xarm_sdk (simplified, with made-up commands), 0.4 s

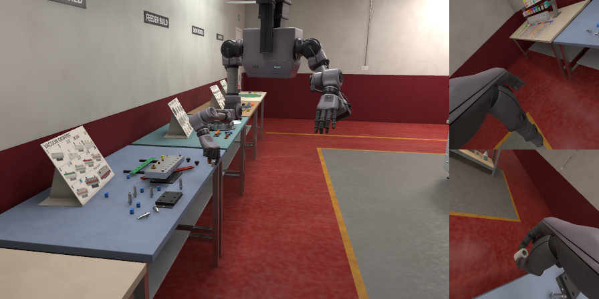R 422 -151 105, -1 0 -100, 45 89 -1, 5, tips 14 32 124, 22 60 125, 5 45 63, -12 43 56, -28 40 51. L 498 375 336, 0 0 -100, -100 0 0, 96, tips 15 12 123, 26 -105 124, 5 -106 125, -16 -106 122, -40 -102 103. Base. Camera 2029 629 615, -89 -40 -24, -41 91 1
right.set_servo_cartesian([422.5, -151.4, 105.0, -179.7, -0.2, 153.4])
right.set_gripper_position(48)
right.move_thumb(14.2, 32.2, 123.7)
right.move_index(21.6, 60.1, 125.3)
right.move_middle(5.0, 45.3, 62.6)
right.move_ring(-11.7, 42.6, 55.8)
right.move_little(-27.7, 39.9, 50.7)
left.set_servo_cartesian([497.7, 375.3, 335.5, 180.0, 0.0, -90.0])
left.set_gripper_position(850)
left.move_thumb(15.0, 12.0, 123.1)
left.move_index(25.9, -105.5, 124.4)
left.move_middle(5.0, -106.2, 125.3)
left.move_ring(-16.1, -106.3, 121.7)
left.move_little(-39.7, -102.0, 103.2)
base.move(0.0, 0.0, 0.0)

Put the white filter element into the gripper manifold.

right.set_servo_cartesian([469.8, -234.2, 128.7, -179.9, 0.1, 111.4])
right.set_gripper_position(0)
right.move_thumb(16.1, 40.9, 121.2)
right.move_index(20.6, 51.3, 122.4)
right.move_middle(5.0, 45.4, 62.6)
right.move_ring(-11.6, 42.1, 56.0)
right.move_little(-27.5, 40.0, 50.7)
left.set_servo_cartesian([497.7, 375.2, 335.5, 180.0, 0.0, -90.0])
left.move_index(25.9, -105.4, 124.4)
base.move(0.1, 0.0, 0.0)
